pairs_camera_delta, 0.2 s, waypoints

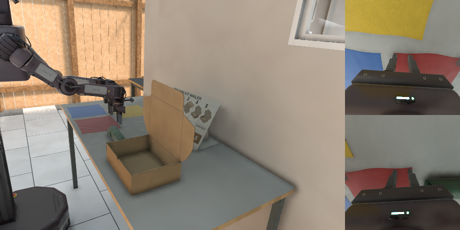R -355 44 1634, -6 94 35, 51 32 -79, 30. L -450 -18 1785, -6 94 34, 51 32 -80, 30. Base. Camera 1461, 6 -94 -34

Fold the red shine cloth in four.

R: position x=-2 y=+8 z=+2 rotation rx=-0.1 ry=+0.4 rz=+0.2 | L: position x=-1 y=+9 z=+2 rotation rx=+0.4 ry=-0.1 rz=+0.3 | base forward=+0 left=+0 turn_left=+0.0
